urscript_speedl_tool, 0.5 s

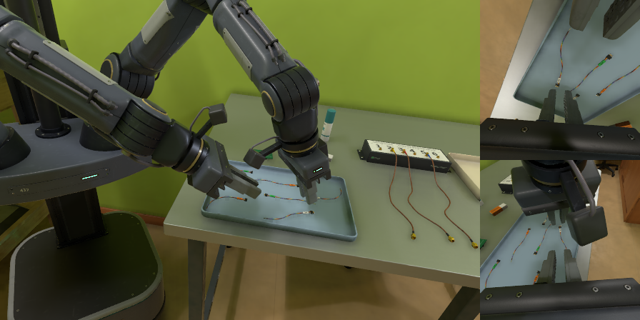R 50 340 455, 81 56 16, 19 1 -98, 13. L 165 364 479, 34 93 12, -34 0 94, 13. Camera 416, 4 53 85, 100 -8 0

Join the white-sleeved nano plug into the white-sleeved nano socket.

speedl(in_tool([0.031, 0.002, 0.126, 0.00, 0.00, 0.00]), a=5) # right
rq_move(225) # right
speedl(in_tool([-0.041, 0.019, 0.003, -0.47, 0.08, -1.32]), a=5) # left
rq_move(225) # left
